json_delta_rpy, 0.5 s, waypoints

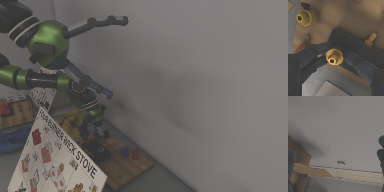R 651 -272 471, 97 -8 -24, 24 -2 97, 126, tips 0 -75 146, 12 74 147, -12 74 147. L 558 101 62, -20 15 -97, 77 -58 -25, 23, tips 0 21 146, 12 -19 147, -12 -19 147. Base. Camera 632 -698 562, 17 91 -37, 98 -19 0

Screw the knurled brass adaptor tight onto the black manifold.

{"right": {"position": {"x": 0.3, "y": -0.2, "z": -0.1}, "rotation": {"roll": 0.0, "pitch": 0.1, "yaw": 0.0}, "thumb": {"thumb_x": 0.0, "thumb_y": 0.1, "thumb_z": 0.0}, "index": {"index_x": 0.0, "index_y": -0.1, "index_z": 0.0}, "middle": {"middle_x": 0.0, "middle_y": -0.1, "middle_z": 0.0}}, "left": {"position": {"x": -4.3, "y": -1.9, "z": -0.4}, "rotation": {"roll": 0.0, "pitch": -0.1, "yaw": -69.4}, "grip": 0.04, "thumb": {"thumb_x": 0.0, "thumb_y": -10.5, "thumb_z": -3.7}, "index": {"index_x": 0.0, "index_y": 8.0, "index_z": -3.0}, "middle": {"middle_x": 0.0, "middle_y": 9.6, "middle_z": -2.8}}, "base": {"forward": 0.2, "left": 0.0, "turn_left": 0.0}}
